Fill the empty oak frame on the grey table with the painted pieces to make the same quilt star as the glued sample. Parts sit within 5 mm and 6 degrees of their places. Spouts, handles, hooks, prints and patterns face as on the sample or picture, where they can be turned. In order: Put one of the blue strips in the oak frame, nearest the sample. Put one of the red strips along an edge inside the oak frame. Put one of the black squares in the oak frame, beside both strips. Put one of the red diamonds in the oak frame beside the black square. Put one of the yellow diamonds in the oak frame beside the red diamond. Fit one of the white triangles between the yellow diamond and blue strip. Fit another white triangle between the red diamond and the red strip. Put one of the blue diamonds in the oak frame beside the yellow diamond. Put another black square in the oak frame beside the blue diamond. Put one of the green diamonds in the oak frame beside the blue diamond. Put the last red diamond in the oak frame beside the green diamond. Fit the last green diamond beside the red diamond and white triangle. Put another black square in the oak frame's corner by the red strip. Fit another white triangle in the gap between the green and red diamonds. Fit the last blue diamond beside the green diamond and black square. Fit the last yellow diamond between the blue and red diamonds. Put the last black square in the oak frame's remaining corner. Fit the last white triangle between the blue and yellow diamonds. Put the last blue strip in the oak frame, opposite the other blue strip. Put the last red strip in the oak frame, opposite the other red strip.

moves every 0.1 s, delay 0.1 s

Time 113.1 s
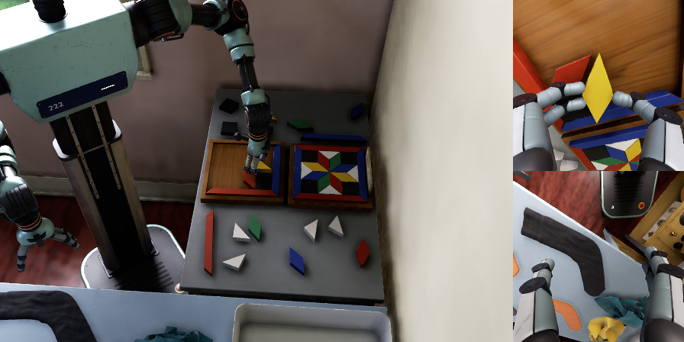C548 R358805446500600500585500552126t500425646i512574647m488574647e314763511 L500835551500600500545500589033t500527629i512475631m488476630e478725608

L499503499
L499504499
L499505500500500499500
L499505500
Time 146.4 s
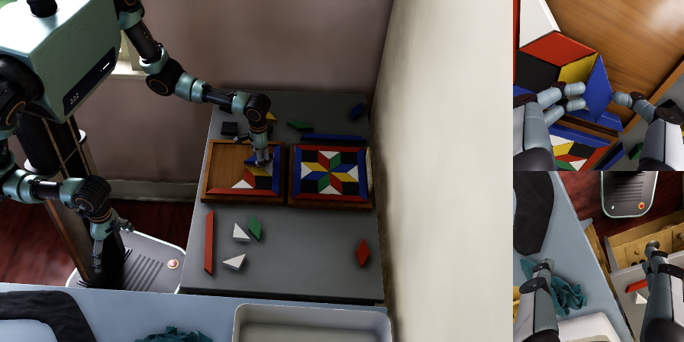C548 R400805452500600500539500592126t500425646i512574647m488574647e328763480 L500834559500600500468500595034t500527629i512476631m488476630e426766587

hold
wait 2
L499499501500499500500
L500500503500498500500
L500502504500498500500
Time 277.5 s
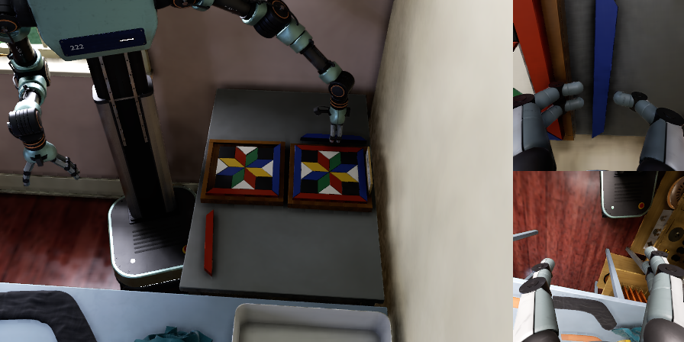C548 R342805515500600500597500524126t500425646i512574647m488574647e321764590 L570840592500600500508500600038t500528629i512473631m488473631e511732615

hold
L500502503t500498500i500501500m500501500
L500506504t500496499i500502499m500503499
Lt500496500i500504500m500504500
L499501501t500499500i500501500m500501500
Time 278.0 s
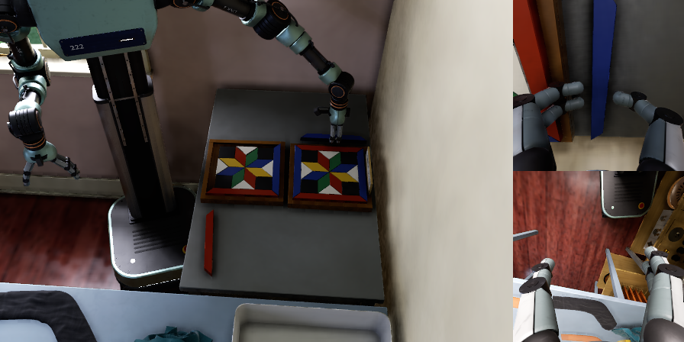C548 R342805515500600500597500524126t500425646i512574647m488574647e321764590 L570842593500600500508500600035t500526629i512474630m488474631e511734613

L499499501t500498499i500502499m500502499
L499500501t500502500i500501500m500501500
L499503500t500500499i500502499m500502499
L499505500t500499501i500502501m500501501
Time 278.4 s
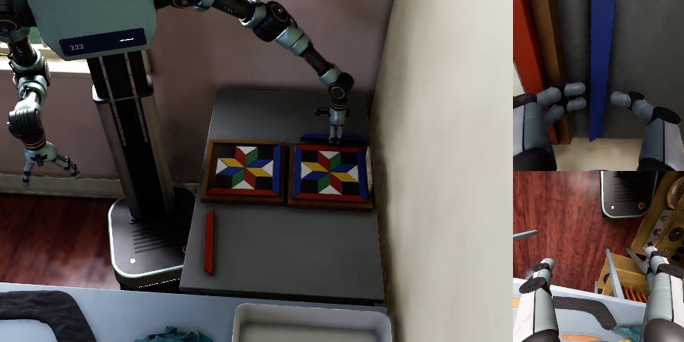C548 R342805515500600500597500524126t500425646i512574647m488574647e321764590 L570843594500600500508500600032t500526629i512476630m488477630e510735613

L499505500t500498500i500501500m500501500
L499503500t500499501
hold
Li500500501m500499501
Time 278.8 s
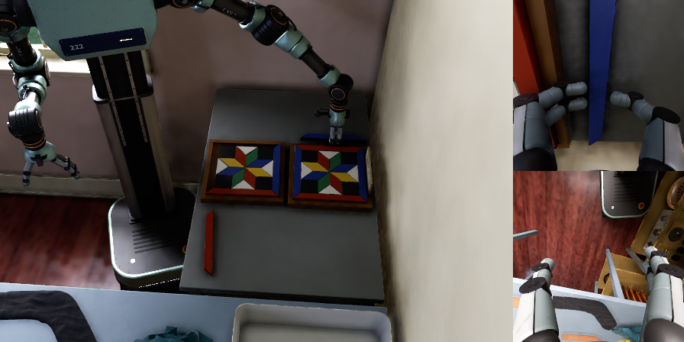C548 R342805515500600500597500524126t500425646i512574647m488574647e321764590 L570844594500600500508500600029t500524629i512478630m488478630e510736611

hold
Li500499501
Lt500496500i500503501m500503501
Lt500495500i500505500m500504500
Lt500495500m500505500
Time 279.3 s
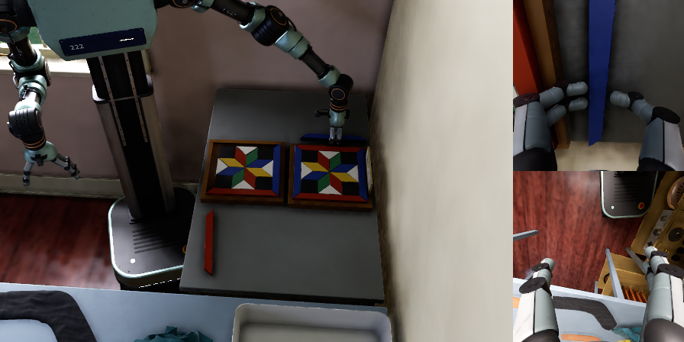C548 R342805516500600500597500524126t500425646i512574647m488574647e321764590 L570844594500600500508500600026t500523630i512479631m488480631e510736611

Lt500496500i500505500m500505500
Lt500502500i500502500m500505500
Lt500501499m500500499
Lt500498498i500502499m500501499
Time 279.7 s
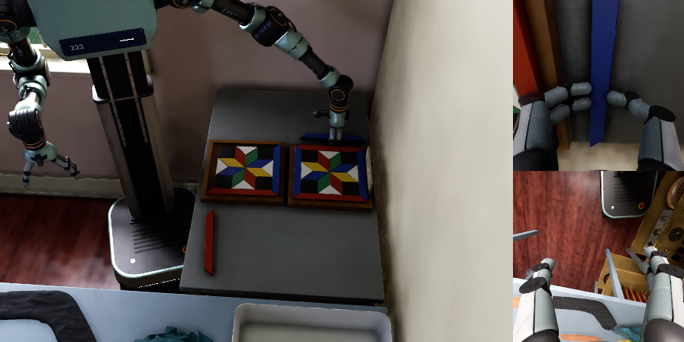C548 R342805515500600500597500524126t500425646i512574647m488574647e321764590 L570844593500600500508500600020t500521630i512483631m488484631e510736611

Lt500495497i500503498m500502498
L500497500
L500487500t500496499i500503499m500503499
L500475500
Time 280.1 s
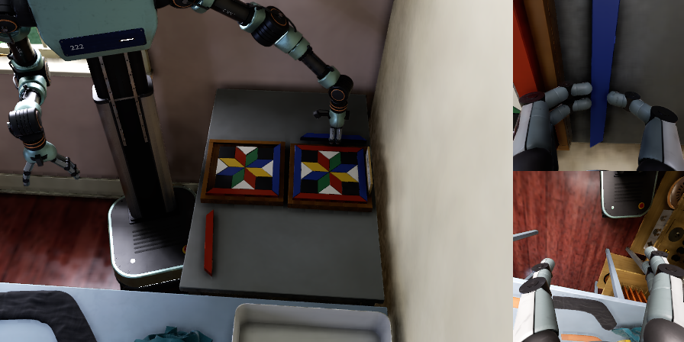C548 R342805515500600500597500524126t500425646i512574647m488574647e321764590 L570844593500600500508500600018t500519629i512484630m488484630e510735612

L495470500500502499500
L488473497500505500500i500503499
L474482492500510500500t500495498i500504499m500503499
L462490487500515500500
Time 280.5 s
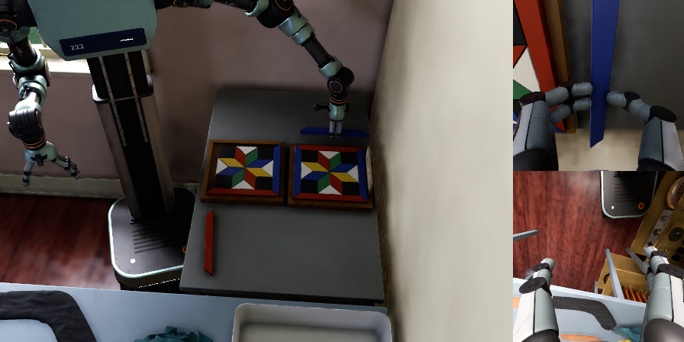C548 R342805516500600500597500524126t500425646i512574647m488574647e321764590 L567833593501600500513499599018t500519630i512484630m488484630e516720621

L449496483500520501500t500494497i500505498m500504499
L443497480500523501500
L439497479499524501500
L438497479499524501500
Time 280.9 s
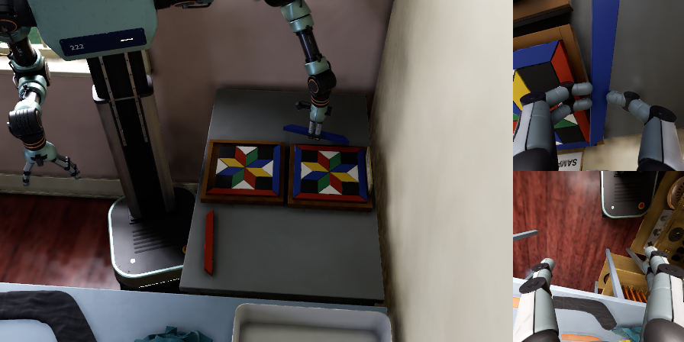C548 R342805515500600500597500524126t500425646i512574647m488574647e321764590 L547832586501600501541499591018t500519630i512484631m488484630e520707621

L438497479500525501500
L439498479500525500500
L439498479500525500500
L440499479500524500500
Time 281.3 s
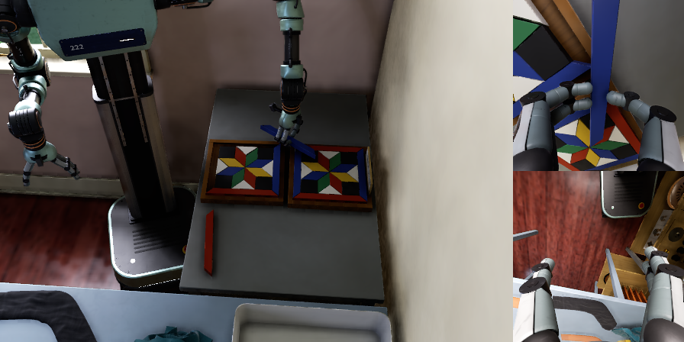C548 R343805515500600500597500524126t500425646i512574647m488574647e321764590 L519832576500600500573500569018t500519630i512484631m488484630e517711626

L440499479499524501500
L440499479499524501500
L439500479500525500500
L439501479500524500500
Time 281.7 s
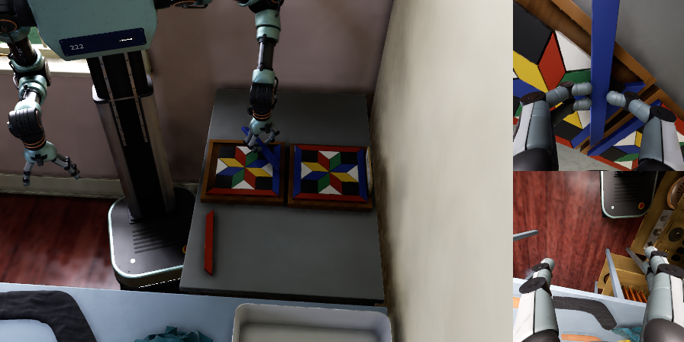C548 R342805516500600500597500524126t500425646i512574647m488574647e321764590 L498832569500600499590500544018t500519630i512484631m488484630e497733636

L439501479500524500500
L442501480500523500500
L446501481500521500500
L453501484500519500500
